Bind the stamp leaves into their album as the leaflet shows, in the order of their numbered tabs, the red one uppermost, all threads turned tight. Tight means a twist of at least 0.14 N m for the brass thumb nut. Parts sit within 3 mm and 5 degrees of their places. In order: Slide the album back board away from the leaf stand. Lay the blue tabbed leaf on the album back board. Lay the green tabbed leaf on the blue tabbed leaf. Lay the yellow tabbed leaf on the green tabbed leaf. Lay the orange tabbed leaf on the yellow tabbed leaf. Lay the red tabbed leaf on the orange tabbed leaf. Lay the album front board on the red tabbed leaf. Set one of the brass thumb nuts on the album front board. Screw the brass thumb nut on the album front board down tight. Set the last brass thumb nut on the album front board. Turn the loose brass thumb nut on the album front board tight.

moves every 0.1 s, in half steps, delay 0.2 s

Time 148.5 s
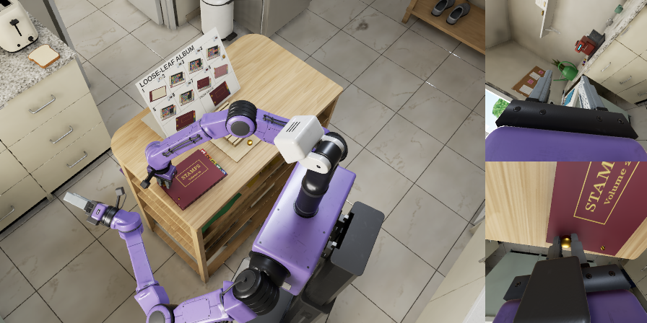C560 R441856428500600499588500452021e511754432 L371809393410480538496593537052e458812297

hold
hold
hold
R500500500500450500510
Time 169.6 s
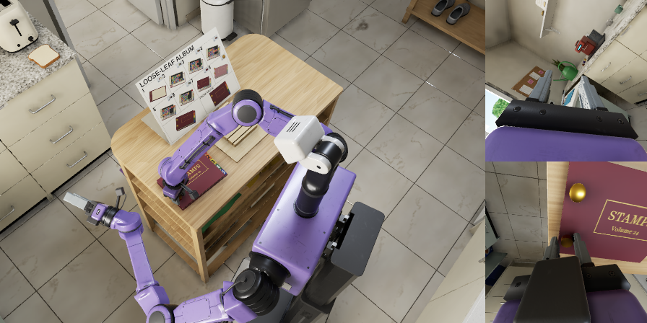C560 R455855413500600500535500594031e515747437 L371809393410480538496593537052e458812297

R500500500500364500500
R500500500500364500500e507536542
R500500500500362500500
R500500500500362500500
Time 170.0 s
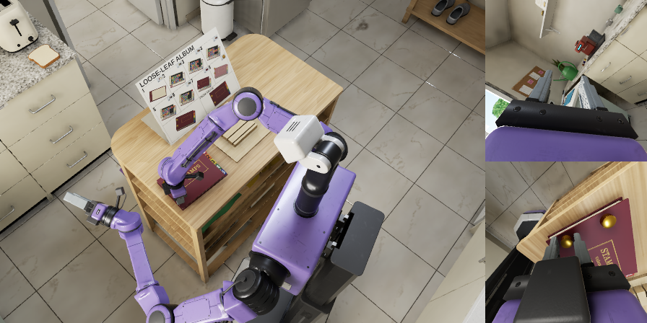C560 R455855413500600500450500587031e516752445 L371809393410481539496593537052e458812297

R500500500500362500500e508540534
R502500499500364500500
R500500500500364500500
R500500500498362501500e509536526
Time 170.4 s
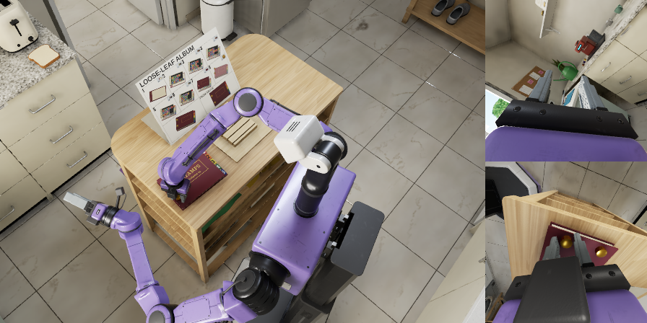C560 R455855413500600500401500517031e517759452 L371809393410481539496593537052e458812297

R500498500498362501500
R502500499500362500500e507540520
R500500500501364502500
R500500500500364500500e505540514
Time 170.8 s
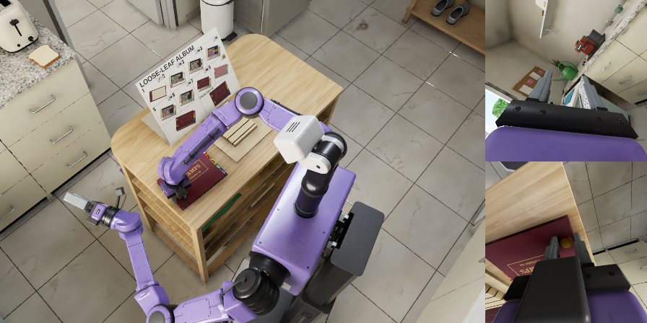C560 R455855413500600499424500435031e518766456 L371809393410481538496593537052e458812297

R500500500500380500479
R500500500500460500500
R500500500500554500500e500486497
R500500500500616500500
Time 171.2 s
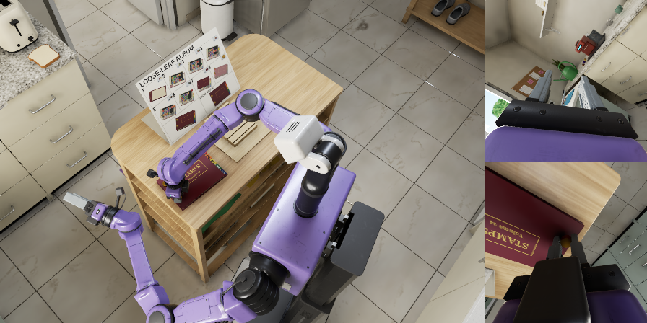C560 R455855413501600500493500400021e519773459 L371809393410480538496593537052e458812297

R500500500500638500500e497466490
R500500500500640500500
R500500500500640500500e495462484
R500500500500640500500
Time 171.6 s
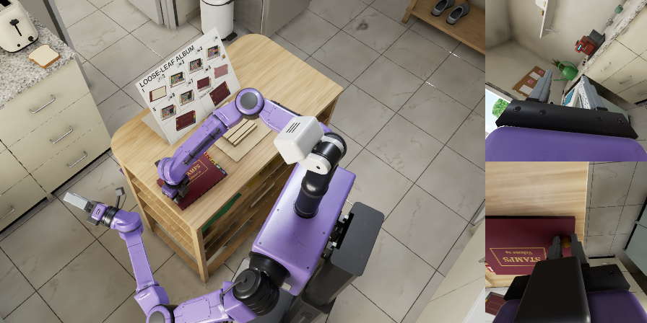C560 R455855413500600499441500420021e519769457 L371809393410481538496593537052e457812297

R500500500500640500500e493464478
R500500500500640500500
R500500500500640500500e493464470
R500500500502640499500
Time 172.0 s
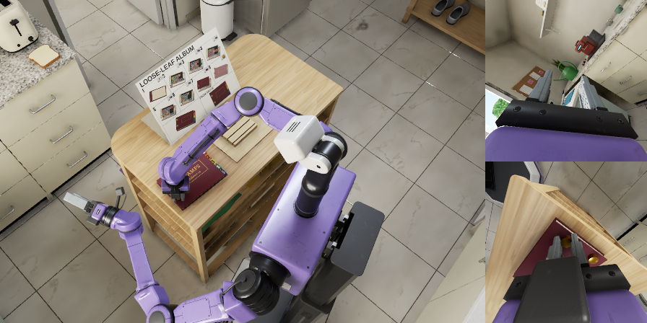C560 R455855413500600499400500507021e517762454 L371809393410480538496593537052e458812297

R500500500502640499500e492464463
R500500500500640500500
R502500499500640500500
R502500499500640500500e495466454
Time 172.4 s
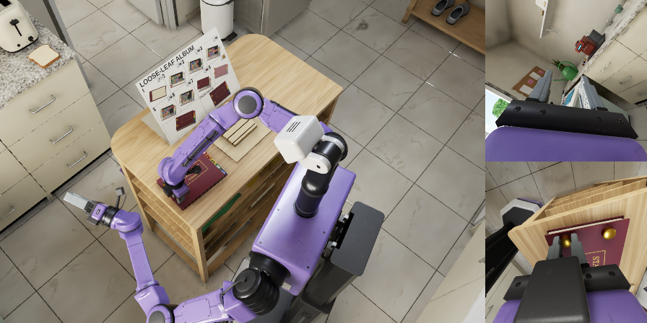C560 R454855413500600500443500582021e516755448 L371809393410480538496593537052e458812297

R500502500500640500500
R500502500500640500500
R500502500500640500500e496476448
R500502500500640500500
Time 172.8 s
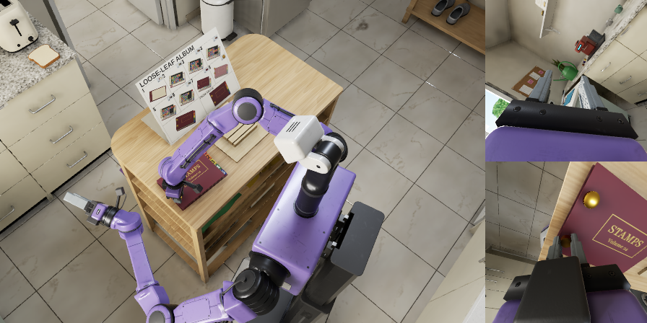C560 R455855413500600500528500596021e515748440 L371809393410480538496593537052e458812297

R500502500500640500500e499484458
R500502500500640500500e499492476
R500502500502640499500e499498488
R500502500500640500500e498496484
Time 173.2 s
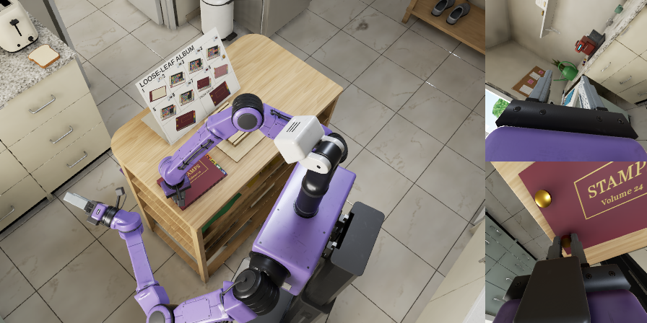C560 R455855413500600500593500538021e514744430 L371809393410480538496593537052e458812297

R500502500500632500500
R500502500500590500500
R500500500500544500500
hold
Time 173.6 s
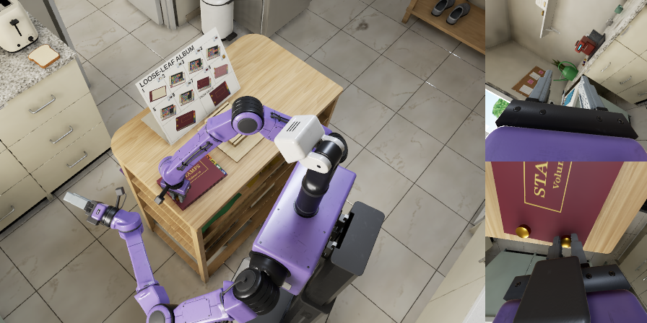C560 R455855413500600500589500455021e514743427 L371809393410480538496593537052e458812297

hold
hold
R500500500500450500510
R500500500500402500500e500514543
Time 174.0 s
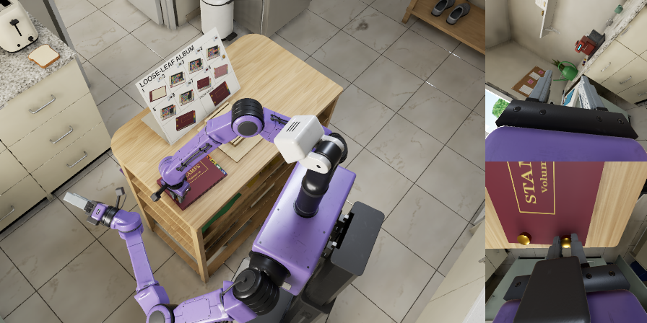C560 R455855413500600500584500445021e514742424 L371809393410481538496593537052e458812297

R500500500500368500500
R501500502500362500500
R501500502500362500500e504522555
R500500500500362500500
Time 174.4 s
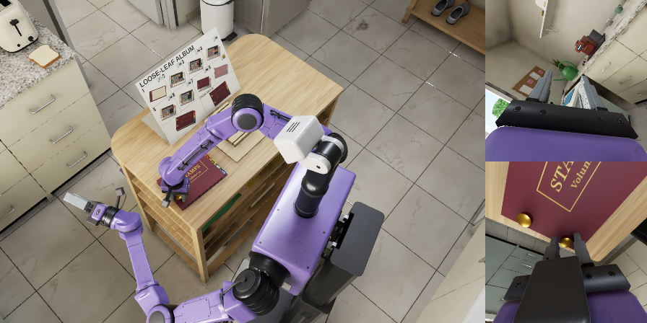C560 R455855413500600500600500502031e514744430 L371809393410481538496593537052e458812297

R500500500500362500500
R500500500500362500500e505532549
R500500500500362500500
R500500500500362500500e506540548
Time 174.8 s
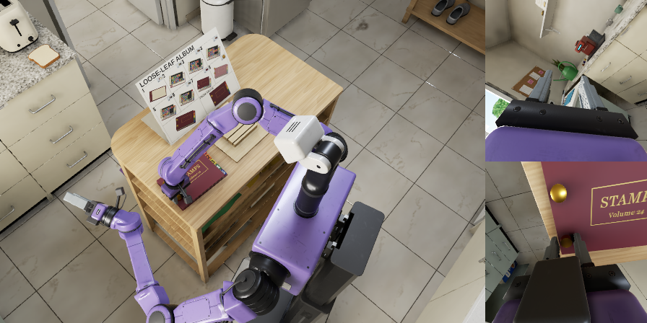C560 R455855413500600500562500579031e515748440 L371809393410480539496593537052e458812297

R500500500500362500500
R500500500500362500500
R500500500500362500500e508536534
R500500500500364500500
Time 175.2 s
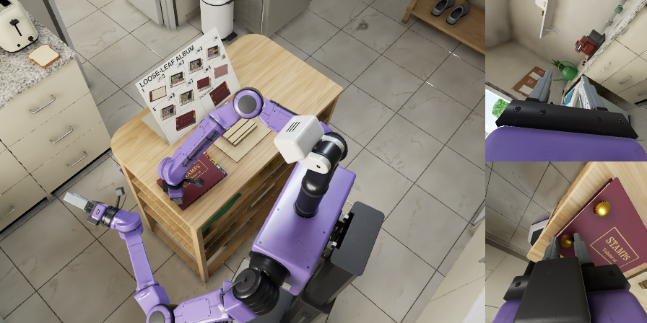C560 R455855413500600500478500598031e516755448 L371809393410481539496593537052e458812297

R500502500500364500500e507542530
R500500500500362500500
R501500502500362500500e507538522
R500500500500362500500
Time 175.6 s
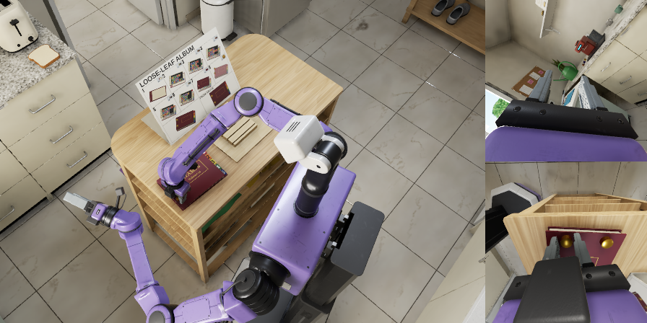C560 R455855413500600500411500546031e517762454 L371809393410480538496593537052e458812297

R500502500500362500500e509538518
R500500500500362500500
R500500500500362500500e507542515
R500500500498362501500
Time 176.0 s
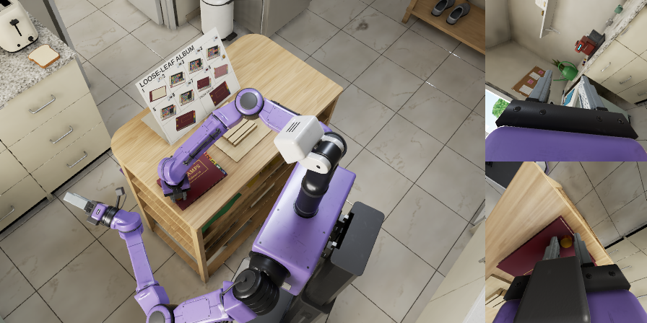C560 R455855413500600500408500461031e518769457 L371809393410481538496593537052e458812297

R502500499498362501500
R501502502498378501479e507530510
R500500500501460502500
R500500500500554500500
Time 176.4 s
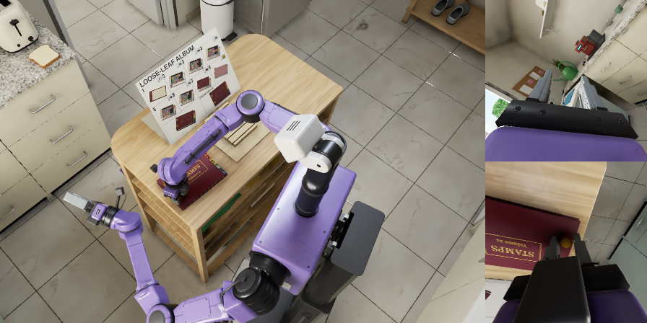C560 R455855413500600499471500404031e520775460 L371809393410481538496593537052e458811297

R500500500500618500500e495472494
R500500500500638500500
R500500500500640500500e496468491
R500500500500640500500
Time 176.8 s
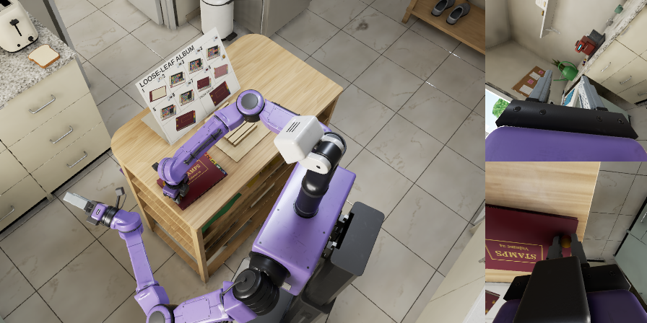C560 R455855413500600499443500418021e520774460 L371809393410480538496593537052e458812297

R500500500500640500500e495466486
R500500500500640500500
R500500500500640500500e493466480
R500500500500640500500
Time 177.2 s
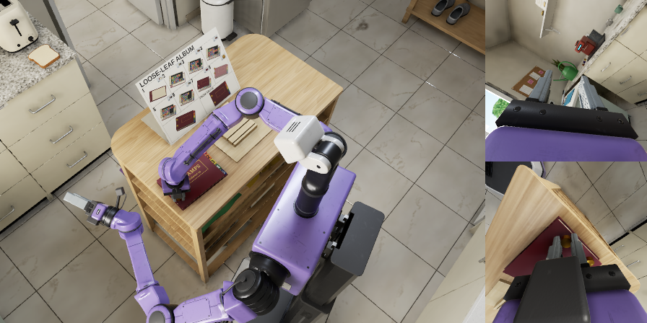C560 R455856413499600499400499492021e519768457 L371809393410480538496593537052e458812297

R500500500499640498500e492466476
R500500500499640498500
R500500500499640498500e491464469
R500500500500640500500
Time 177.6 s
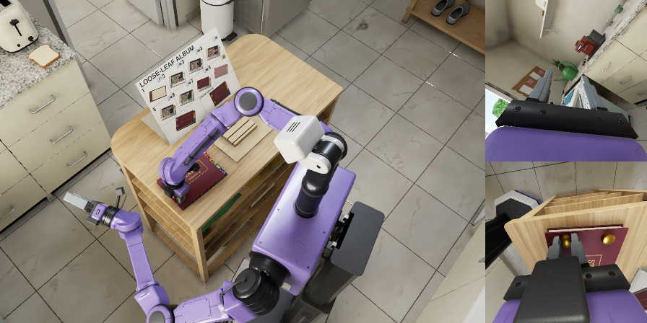C560 R455856413499600500431500573021e517761453 L371809393410480538496593537052e458812297

R500500500502640499500e492468463
R500500500502640499500
R500500500500640500500
R500500500500640500500e495466454
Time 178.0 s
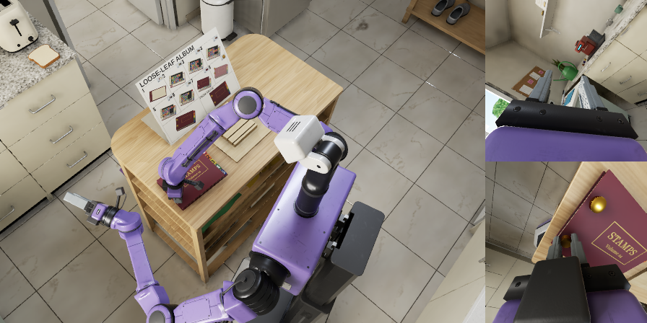C560 R455856413500600500514500599021e516754447 L371809393410480538496593537052e458812297

R500500500500640500500
R500500500500640500500e495474451
R500500500502640499500
R500500500502640499500
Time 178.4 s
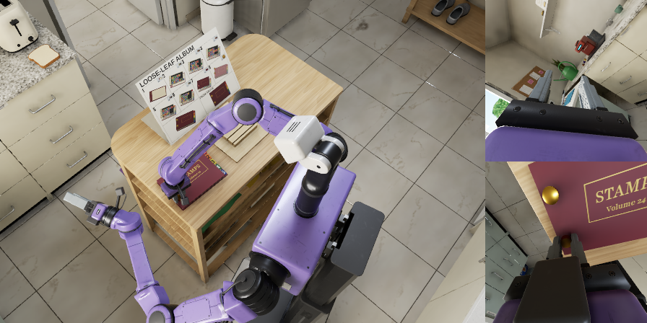C560 R455856413500600500586500552021e515748439 L371809393410480538496593537052e458812297

R500500500502640499500e496482445
R500500500502632499500
R500500500501590502500
R500500500501544502500
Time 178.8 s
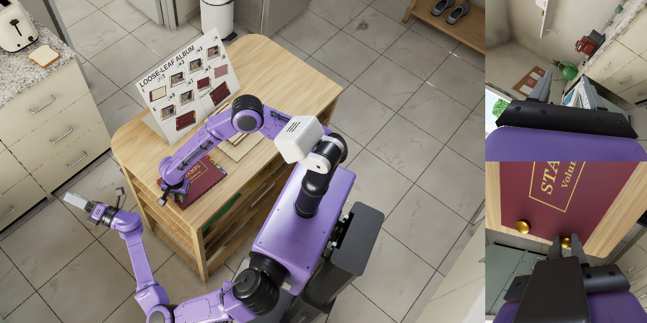C560 R455856413501600500594499465021e514744429 L371809393410480538496593537052e458812297

hold
hold
hold
R500500500500450500510
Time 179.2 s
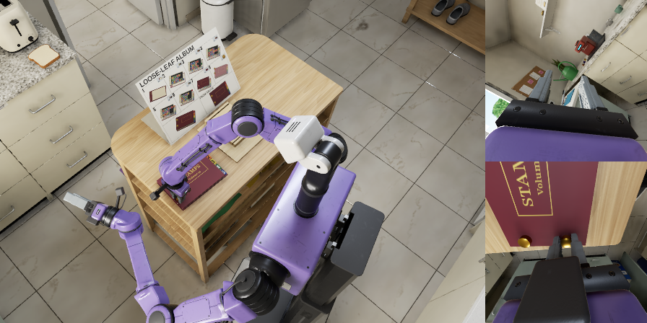C560 R455856413500600500580500439021e514743424 L371809393410480538496593537052e458812297

R500500500500400500500e500512543
R500500500500366500500
R501500502500360500500
R500500500500360500500e504524555
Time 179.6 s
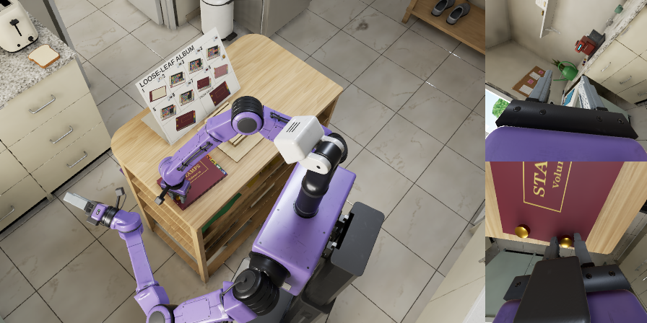C560 R455856413500600500596500474031e514743427 L371809393410480538496593537052e458812297

R500500500500360500500
R500500500500360500500
R500500500500360500500e506532551
R500500500500362500500
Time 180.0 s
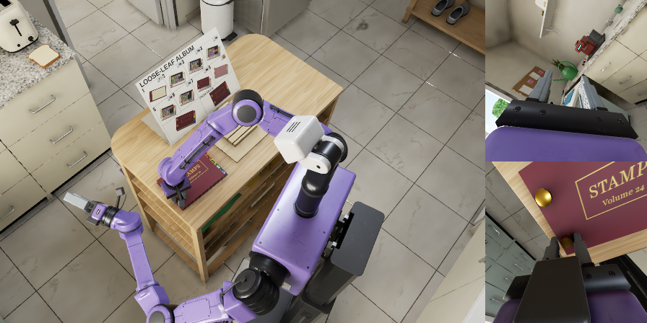C560 R455856413500600500581500559031e515748437 L371809393410481538496593537052e458812297

R500500500500362500500
R500500500500360500500e507538542
R500500500500360500500
R500500500500360500500
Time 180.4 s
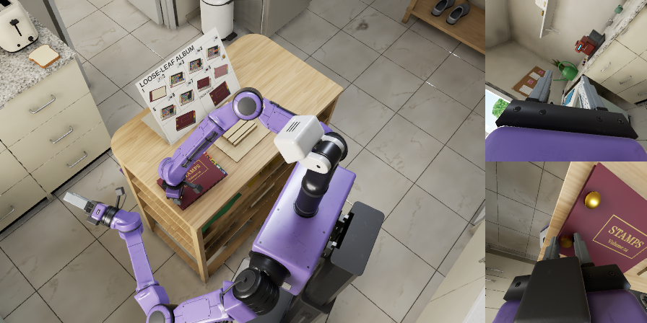C560 R455856413500600500505500600031e516753446 L371809393410481539496593537052e458812297

R501500502500360500500e506542531
R500500500500360500500
R500500500500362500500e509544528
R500500500500362500500
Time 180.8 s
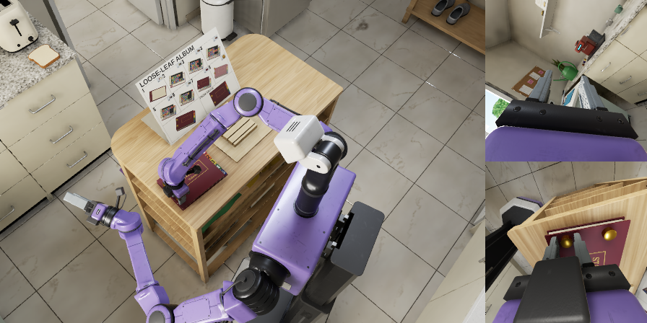C560 R455856413500600500425500566031e517760452 L371809393410481538496593537052e458812297

R500502500500360500500
R500500500500360500500e508534517
R500500500500360500500
R500500500500360500500e509536516
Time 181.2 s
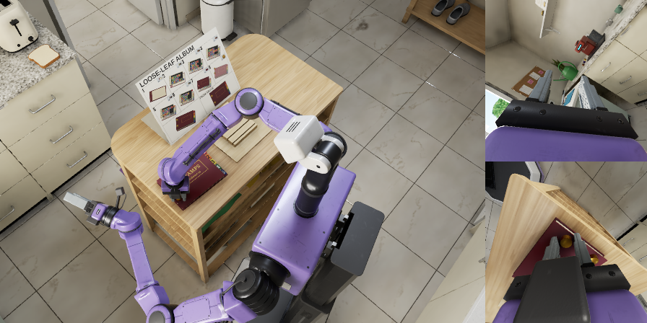C560 R455856413500600500401500484031e518768457 L371809393410481538496593537052e458812297

R500500500498360501500
R500500500498360501500e510536513
R501500502500376500478
R500500500500458500500e501512502
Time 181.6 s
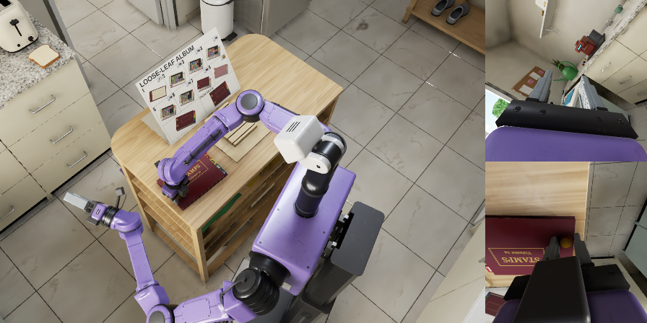C560 R455856413500600500451500413031e519774459 L371809393410481538496593537052e458812297

R500500500500552500500
R500500500500618500500e495476494
R502500499500638500500
R502500499500642500500e497468492
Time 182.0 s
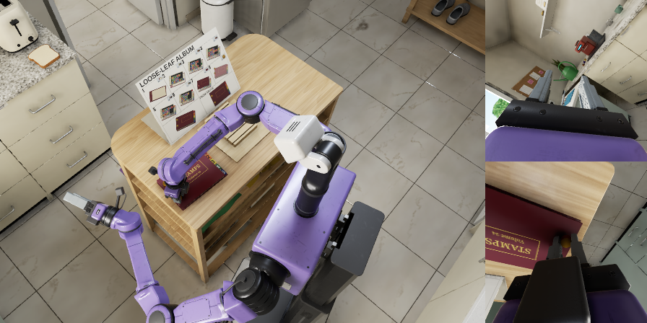C560 R455856413500600500463500407021e520776460 L371809393410480538496593537052e458812297

R502500499500640500500
R502500499500640500500e492470486
R500500500500640500500
R500500500500640500500
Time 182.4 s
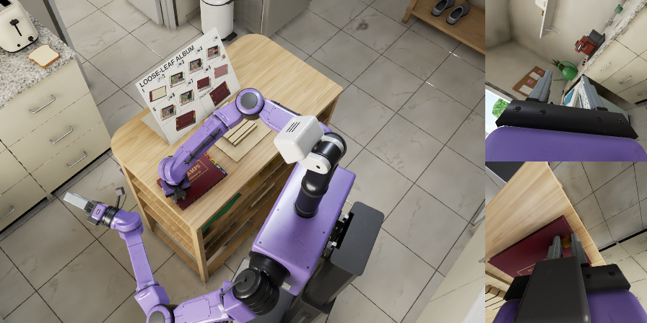C560 R455856413500600499404500471021e519770458 L371809393410481538496593537052e458812297

R499500498500640500500e492462476
R499500498500640500500
R499500498499640498500e492466473
R500500500499640498500
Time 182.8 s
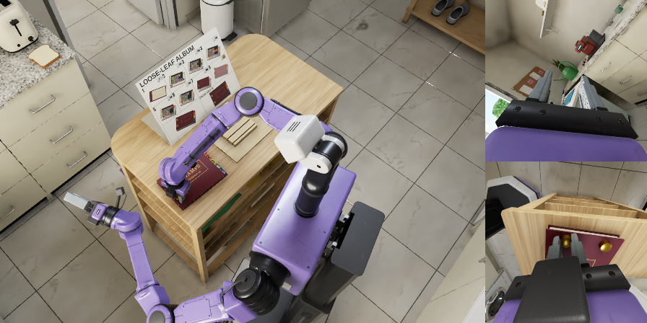C560 R455856413499600500417499556021e518763455 L371809393410480538496593537052e458812297

R500500500500640500500e493464468
R500500500500640500500
R500500500500640500500e494466462
R500500500500640500500
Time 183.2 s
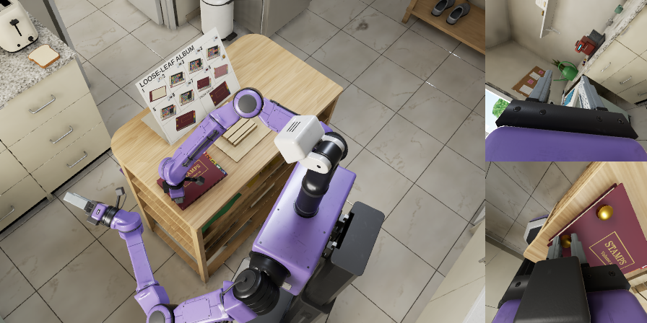C560 R455856413500600500492500600021e516756449 L371809393410480538496593537052e458812297

R500500500500640500500e493468455
R500500500502640499500
R500500500502640499500
R500500500500640500500e496476448
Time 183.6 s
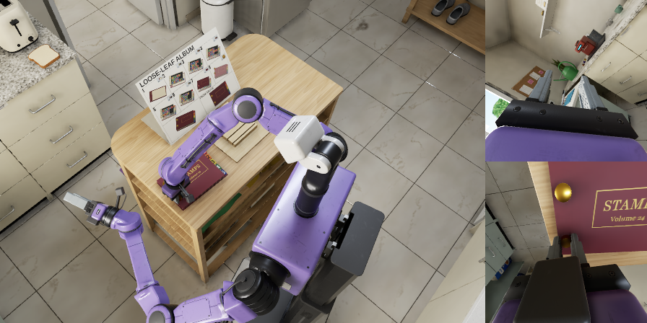C560 R455856413500600500572500569021e515750442 L371809393410480538496593537052e458812297

R500500500500640500500
R500500500500640500500
R500500500502632499500e497486450
R500500500502590499500
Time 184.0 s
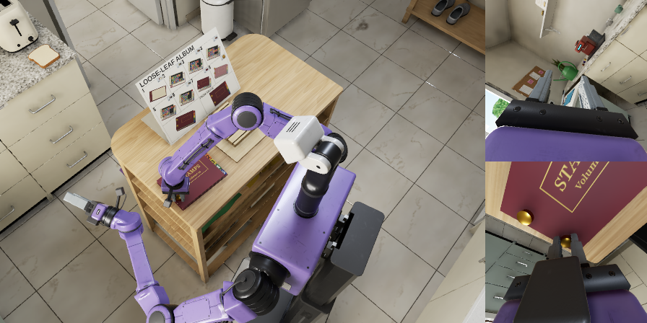C560 R455856413500600500599500487021e514745432 L371809393410480538496593537052e458812297

R500500500502544499500
hold
hold
hold
